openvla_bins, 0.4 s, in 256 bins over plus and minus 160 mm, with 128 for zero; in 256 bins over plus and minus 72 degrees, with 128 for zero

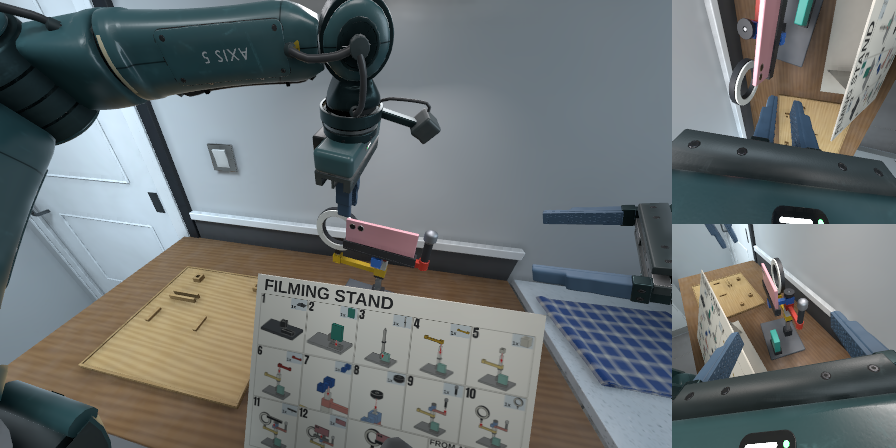R 288 25 301, -67 -2 74, 61 -58 54, 110. L 19 -33 360, 2 65 76, -40 70 -59, 18. Base. Camera 530, 0 -85 -53

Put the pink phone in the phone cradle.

done
